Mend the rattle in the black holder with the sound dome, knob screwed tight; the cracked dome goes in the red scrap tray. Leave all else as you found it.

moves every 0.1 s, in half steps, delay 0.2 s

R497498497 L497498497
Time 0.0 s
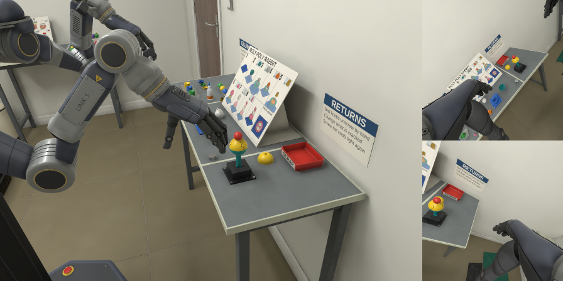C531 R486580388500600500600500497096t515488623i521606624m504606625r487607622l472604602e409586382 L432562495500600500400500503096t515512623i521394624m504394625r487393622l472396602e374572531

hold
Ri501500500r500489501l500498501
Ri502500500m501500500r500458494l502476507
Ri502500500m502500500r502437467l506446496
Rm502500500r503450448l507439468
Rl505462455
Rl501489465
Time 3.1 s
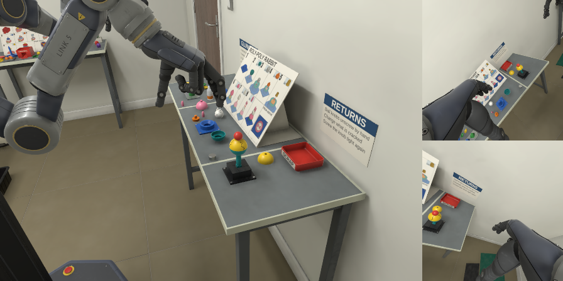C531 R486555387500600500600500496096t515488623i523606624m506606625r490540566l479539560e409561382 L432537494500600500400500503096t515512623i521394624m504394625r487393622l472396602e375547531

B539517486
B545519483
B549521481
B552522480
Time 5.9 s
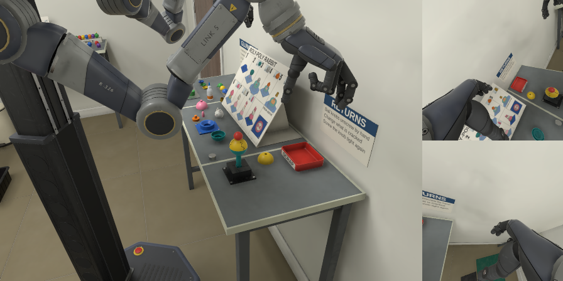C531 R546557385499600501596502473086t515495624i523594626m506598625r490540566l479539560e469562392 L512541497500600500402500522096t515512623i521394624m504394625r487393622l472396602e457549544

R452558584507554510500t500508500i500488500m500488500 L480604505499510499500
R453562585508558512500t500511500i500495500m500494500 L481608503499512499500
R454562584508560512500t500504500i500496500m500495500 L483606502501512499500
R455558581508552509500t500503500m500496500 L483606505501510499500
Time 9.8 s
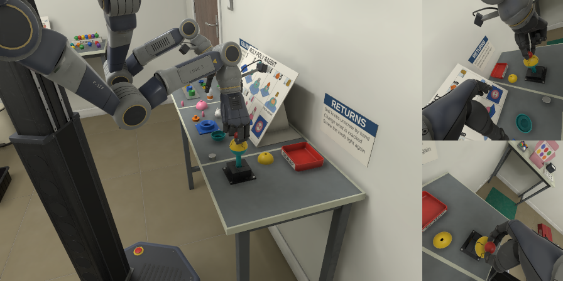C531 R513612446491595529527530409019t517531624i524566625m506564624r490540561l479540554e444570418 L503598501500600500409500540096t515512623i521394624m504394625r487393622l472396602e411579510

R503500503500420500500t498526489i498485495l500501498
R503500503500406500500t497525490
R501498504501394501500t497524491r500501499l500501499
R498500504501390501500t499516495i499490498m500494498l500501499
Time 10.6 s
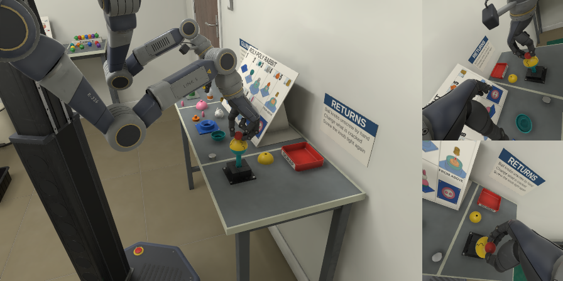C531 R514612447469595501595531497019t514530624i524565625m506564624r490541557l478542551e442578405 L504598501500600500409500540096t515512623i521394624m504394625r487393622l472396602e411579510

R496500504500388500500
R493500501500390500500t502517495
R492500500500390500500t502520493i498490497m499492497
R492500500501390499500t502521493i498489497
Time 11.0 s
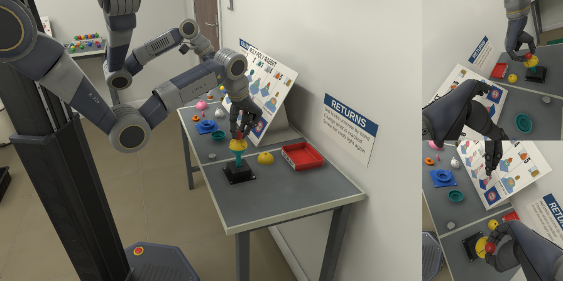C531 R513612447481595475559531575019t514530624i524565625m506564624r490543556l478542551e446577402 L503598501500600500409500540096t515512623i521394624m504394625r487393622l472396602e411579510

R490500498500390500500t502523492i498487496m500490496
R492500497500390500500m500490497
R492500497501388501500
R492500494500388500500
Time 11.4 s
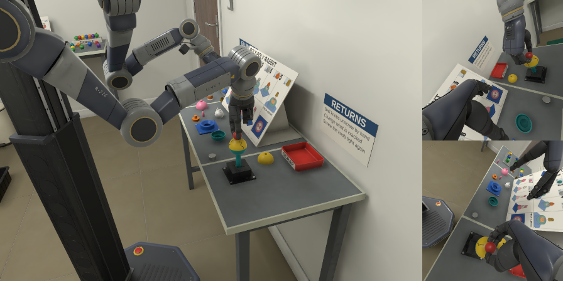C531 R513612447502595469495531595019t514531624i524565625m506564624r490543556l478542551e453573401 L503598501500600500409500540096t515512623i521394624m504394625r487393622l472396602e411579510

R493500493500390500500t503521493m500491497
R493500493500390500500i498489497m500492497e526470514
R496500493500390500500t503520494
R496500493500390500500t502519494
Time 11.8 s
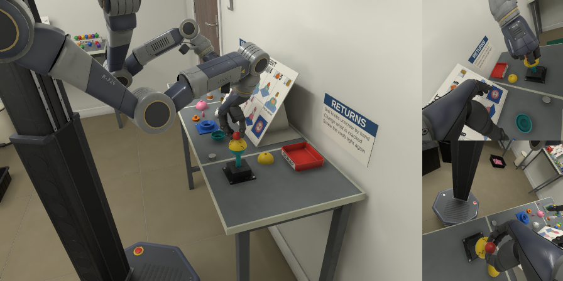C531 R513611447524595480426531560018t514530624i524564625m506564625r490543556l478542551e461566402 L503598501500600500409500540096t515512623i521394624m504394625r487393622l472396602e411579510

R498500491500394500500m500493497
R499500493501414501500t502518494i499490497
R499500496501440501500
R499500499500470500500t502517495m500494498
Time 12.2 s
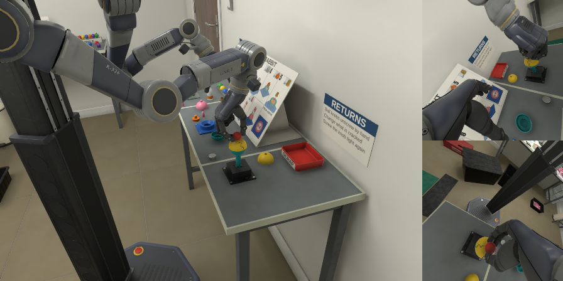C531 R512611447531595504406531487019t515530624i523564625m506563624r490543556l478542551e465561403 L503598501500600500409500540096t515512623i521394624m504394625r487393622l472396602e411579510

hold
hold
Rt501513496i499493498m500495498
R499500499500508500500t500505499i500498499m500498499
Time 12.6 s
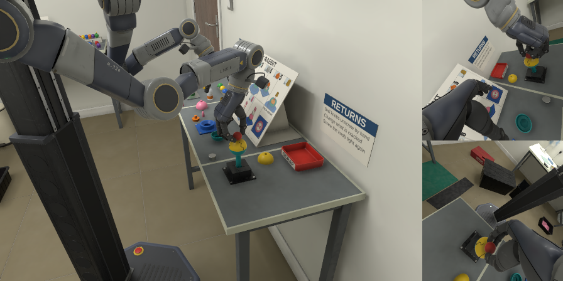C531 R513611447528595512413531462019t515530624i524564625m506564625r490543556l478542551e466560403 L503598501500600500409500540096t515512623i521394624m504394625r487393622l472396602e411579510

R497500500500528500500t500499500i500501500m500501500
R497500503501552499500t500498500i500502500m500502500
R497500505501580499500t501497500i500503500m500503500
R498498504500602500500t501496500i500504500m500504500
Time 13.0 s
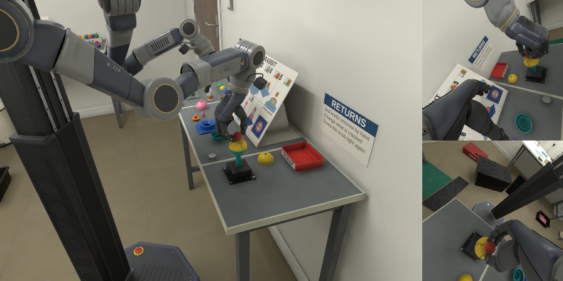C531 R513611447529595508408530474022t514528624i524565625m506565625r490543556l478542551e466560404 L503598501500600500409500540096t515512623i521394624m504394625r487393622l472396602e411579510

R498498504500610500500t501495500i499505500m500505500r500498504l500498504
R500498503499612499500l500499503
R503498503499614499500t500498500m500502501r500498507l501498506
R503498503501614499500r500499504l501499503
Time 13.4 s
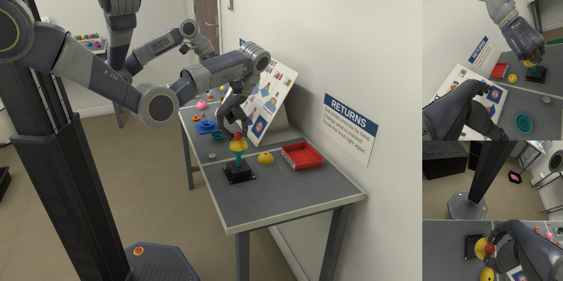C531 R513612447527595486415531543032t515523624i524570625m506570625r490542558l478541553e463563403 L503598501500600500409500540096t515512623i521394624m504394625r487393622l472396602e411579510

R501498501501614499500r500500504l500500503
R503500500500614500500r500500502l500500502e457532501
R503500500500614500500r500500502
R504498499500612500500r500500502l500500502
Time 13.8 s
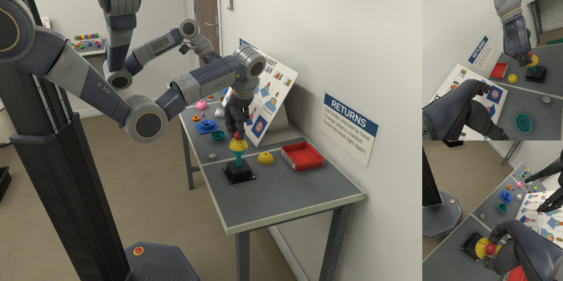C531 R513611447510595471468531590034t515522624i524572625m506571626r490541563l478539557e456570401 L503598501500600500409500540096t515512623i521394624m504394625r487393622l472396602e411579510

R503498497500612500500
R502498496500614500500r500499501l501500501
R500498494500614500500
R500498494499614499500
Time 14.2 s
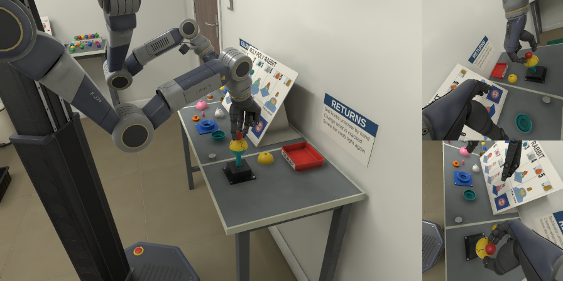C531 R513611447485595473546531583034t515522624i524572625m506571626r490541566l478540559e448576401 L503598501500600500409500540096t515512623i521394624m504394625r487393622l472396602e411579510

R500500494500614500500
R500500494500612500500
R499500493500612500500
R496498493500614500500e497484538
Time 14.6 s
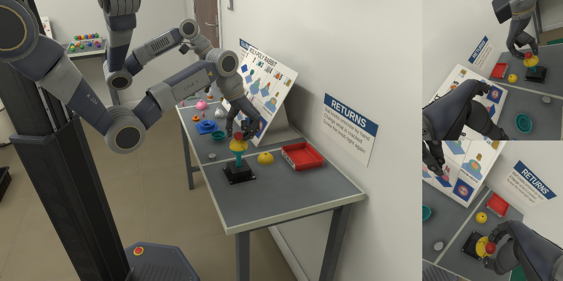C531 R513612447469595497595531510034t515522624i524572625m506571626r490540566l479539559e442578404 L503598501500600500409500540096t515512623i521394624m504394625r487393622l472396602e411579510

R495498494500614500500
R493498495500614500500
R493498495500614500500
R492498497500614500500
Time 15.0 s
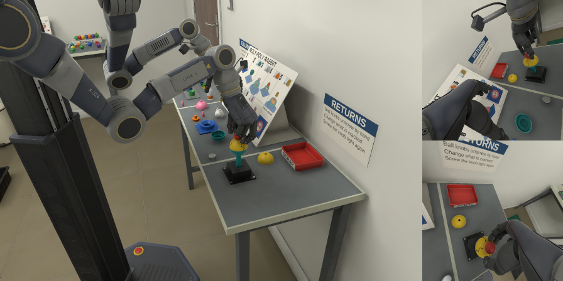C531 R513611447477595521570531436034t515522624i524572625m506571626r490540566l479539559e441575411 L503598501500600500409500540096t515512623i521394624m504394625r487393622l472396602e411579510

R492500497500614500500
R492500497500608500500
R493498498499588501500
R494498500500560500500
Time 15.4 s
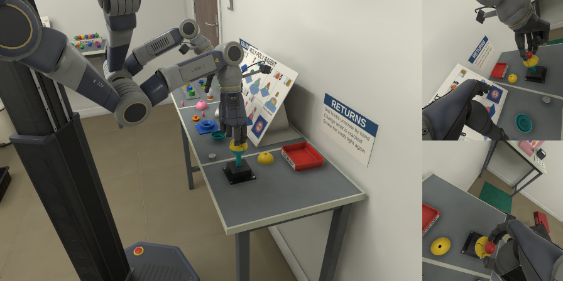C531 R513612446501595531498531405034t515522624i524572625m506571626r490540566l479539559e444568419 L503598501500600500409500540096t515512623i521394624m504394625r487393622l472396602e411579510

R496498498500532500500
hold
hold
hold
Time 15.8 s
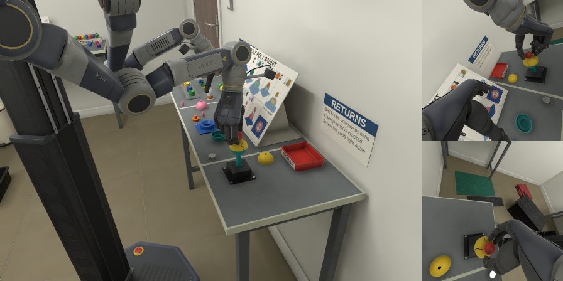C531 R513612447512595528463531412034t515522624i524572625m506571626r490540566l479539559e447563423 L503598501500600500409500540096t515512623i521394624m504394625r487393622l472396602e411579510

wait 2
R499500499500498500500t500505500i500495500m500495500
R499498496500496500500
R499498496501494499500i500495500m501494500
R499498499501490499500t500504500i500495500m501495500
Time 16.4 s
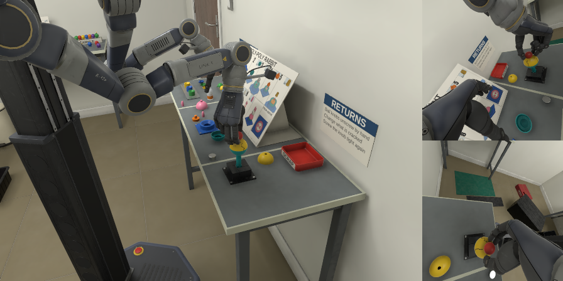C531 R513612446511595528463530412029t515524624i524569625m506568626r490540566l479539559e447563423 L503598501500600500409500540096t515512623i521394624m504394625r487393622l472396602e411579510

R499498499500472500500i500495500
R501498499500450500500t500503499i500498499m500498499
R503500497500422500500t501513496i499495498m499494497r500501498l500500498
R504500499501400499500t502522493i499491497m499490495r500500497
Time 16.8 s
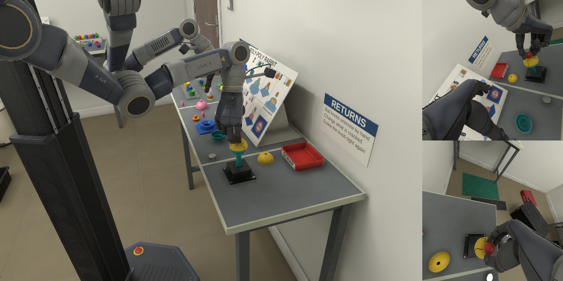C531 R513611446507595530477531408022t515527625i524565626m507564626r490540566l479539559e447564422 L503598501500600500409500540096t515512623i521394624m504394625r487393622l472396602e411579510

R503498500501390499500t502523492i498489496m499489495r500500497l501500497
R501498501500386500500r500500497
R503498503500386500500t501523492i498487496m500488495r500500497l501500498
R501498504500388500500r500500497l500500498
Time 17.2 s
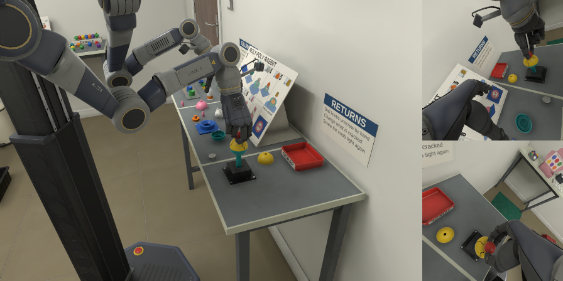C531 R513612446485595527546531417019t516530624i524565625m506562625r490540563l479539557e443571416 L503598501500600500409500540096t515512623i521394624m504394625r487393622l472396602e411579510

R500498503501388499500r500500497l500500498e492520470
R498498504501386499500t501522493i498488497m499489496l500500498
R498498504500386500500t500520493i498489497m499490496r500501497l500501498
R496498504500386500500t500519494i499490497m500491496l500501498
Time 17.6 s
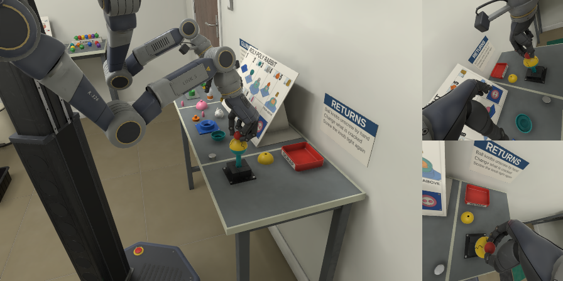C531 R514612447470595510590531470019t516529624i524564625m506562625r490540560l479540554e441577408 L503598501500600500409500540096t515512623i521394624m504394625r487393622l472396602e411579510

R496498504501386499500t500517495m500492497
R493498504501388499500t499516495i499491497r499501499l500501499
R491498502500388500500t499515496i498492498m500493498l500501499
R493500501500386500500t499514496i498493498r500501499
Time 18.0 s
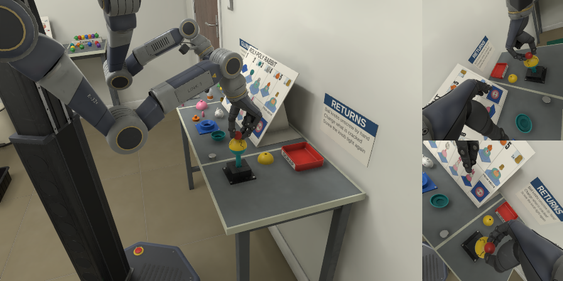C531 R513611447475595482577531556019t516529624i524564625m506562625r490541557l479541552e444578403 L503598501500600500409500540096t515512623i521394624m504394625r487393622l472396602e411579510

R493500501500386500500t500514496i499493498r500502499
R490500498500386500500m500494497
R490500495500388500500t500513496e536472508
R492500494500388500500
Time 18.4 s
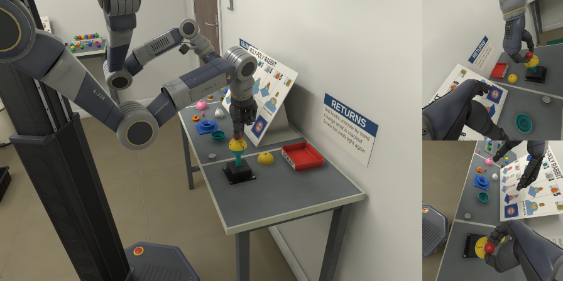C531 R513611447497595469509531595019t515529624i524564625m506562625r490543556l478542551e451574401 L503598501500600500409500540096t515512623i521394624m504394625r487393622l472396602e411579510

R493498495501386501500t500514496
R495498494501386501500t500517495i499492497m500493497
R495498494500388500500t500518494i498491497m500492497
R495498491501388499500
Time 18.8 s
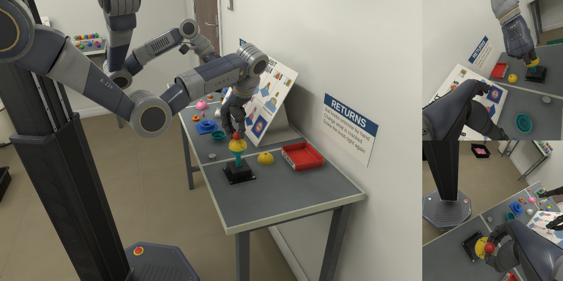C531 R513611447521595477434531569019t515529624i524564625m506562625r490543556l478542551e459568402 L503598501500600500409500540096t515512623i521394624m504394625r487393622l472396602e411579510

R495498491500386500500t500519494
R498498491500392500500m499491496
R499498496500414500500t501519494i499490497
R499500496500440500500
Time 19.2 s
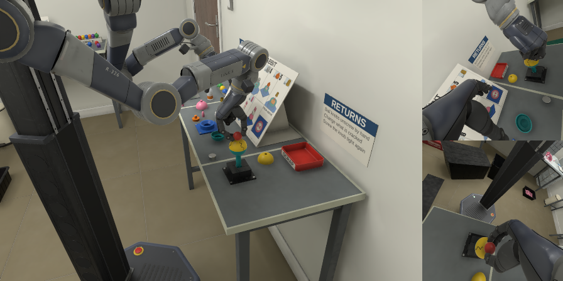C531 R513611447531595501405531497019t515529624i523564625m507562625r490543556l478542551e464562403 L503598501500600500409500540096t515512623i521394624m504394625r487393622l472396602e411579510

R497498497500468500500
hold
hold
R499498499500502500500t500515496i499493498m500494498
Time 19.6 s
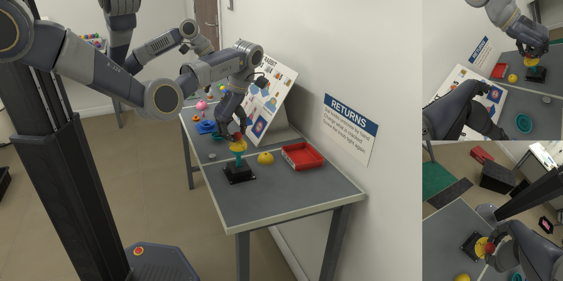C531 R513611446528595512413531462019t515529624i524564625m506562625r490543556l478542551e466561403 L503598501500600500409500540096t515512623i521394624m504394625r487393622l472396602e411579510

R497498500500508500500t500505499i500498499m500498499
R497500500500526500500t500499500i500501500m500501500
R496500501500550500500t500498500i500502500m500502500
R497498503501580499500t500497500i500503500m500503500
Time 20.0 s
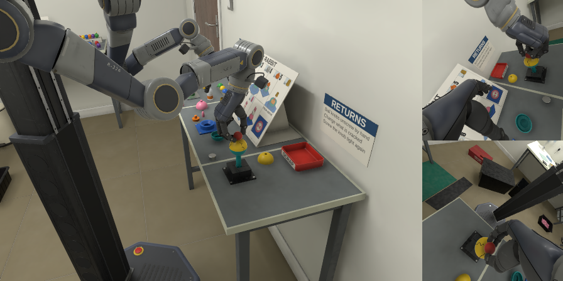C531 R513611447529595511411531466020t515528624i524565625m506563625r490543556l478542551e466560403 L503598501500600500409500540096t515512623i521394624m504394625r487393622l472396602e411579510

R498498504501602499500t501497500i500504500m500504500
R498500504500610500500t501496500i500504500m500506500r500498503l500499501
R500500503500614500500t500497500r500498506l501498505
R500498503500614500500i500502500r500499504l500499504
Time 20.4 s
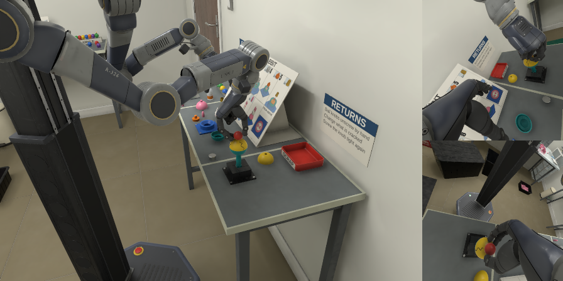C531 R513611447531595495406531516027t515525624i524568625m506566625r490543556l478542551e464562403 L503598501500600500409500540096t515512623i521394624m504394625r487393622l472396602e411579510

R503498503500614500500r500500502l500499503e463532498
R503498503500614500500r500500502l500500502
R503498500500614500500
R503498497499614499500r500500502l500500502
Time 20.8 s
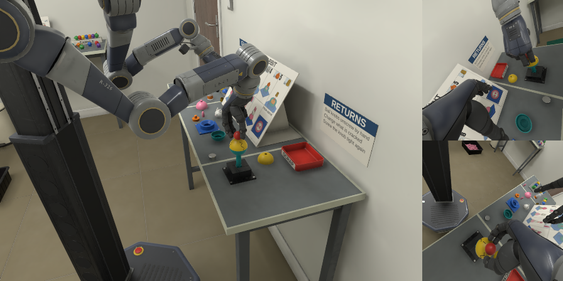C531 R513611447516595474450531581033t515522624i524571625m506571625r490541561l478540555e458569402 L503598501500600500409500540096t515512623i521394624m504394625r487393622l472396602e411579510

R503500497499612499500r500500502
R503500497501612499500r500500502l500500502
R503498497501614499500r500500502
R502498496500614500500l501500501
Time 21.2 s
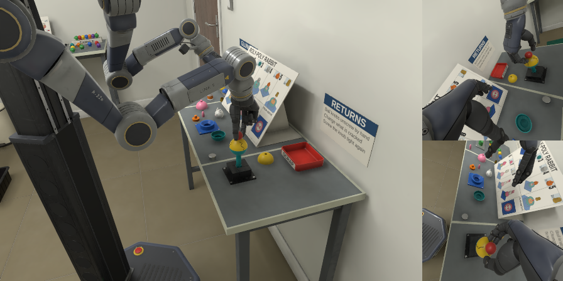C531 R513611447488595471537531587033t515522624i524571625m506571625r490541564l478540558e450575401 L503598501500600500409500540096t515512623i521394624m504394625r487393622l472396602e411579510

R500498494500614500500r500499501
R499500493500614500500r500499501l501499501
R499498493500614500500e486496529
R497498494500614500500
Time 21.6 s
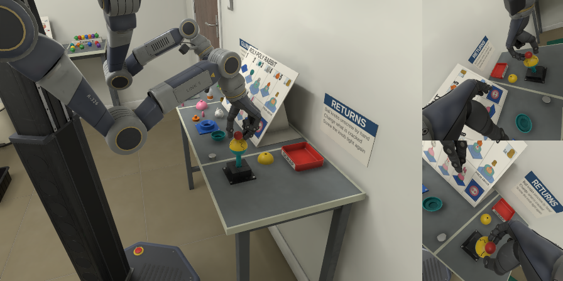C531 R513611447470595491591531529033t515522624i524571625m506571625r490541566l479540559e443578402 L503598501500600500409500540096t515512623i521394624m504394625r487393622l472396602e411579510

R496498496500614500500
R495500494500614500500
R495498494500614500500
R495498494500614500500
